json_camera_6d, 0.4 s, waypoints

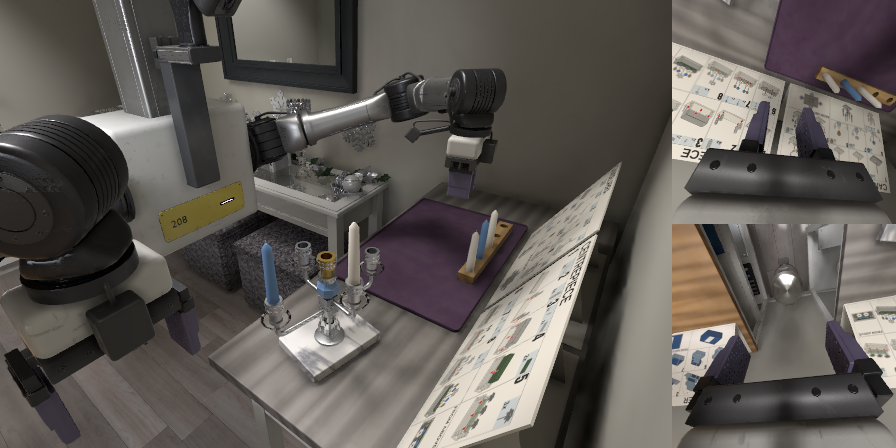R -177 126 320, 2 87 48, 62 -39 68, 94. L 238 -71 712, 1 88 48, 49 -42 77, 35. Base. Camera 593, -2 -88 -48
{"right": {"position": [-0.177, 0.126, 0.320], "rotation": [-0.785, -0.285, 0.549, 0.619, -0.392, 0.681], "gripper": 0.094}, "left": {"position": [0.238, -0.071, 0.712], "rotation": [-0.874, -0.221, 0.432, 0.485, -0.422, 0.766], "gripper": 0.035}, "base": [0.000, 0.000, 0.000]}

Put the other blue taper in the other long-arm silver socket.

{"right": {"position": [-0.178, 0.126, 0.320], "rotation": [-0.785, -0.286, 0.549, 0.619, -0.392, 0.681], "gripper": 0.094}, "left": {"position": [0.320, -0.050, 0.836], "rotation": [-0.826, -0.255, 0.503, 0.563, -0.406, 0.719], "gripper": 0.035}, "base": [0.000, 0.000, 0.000]}
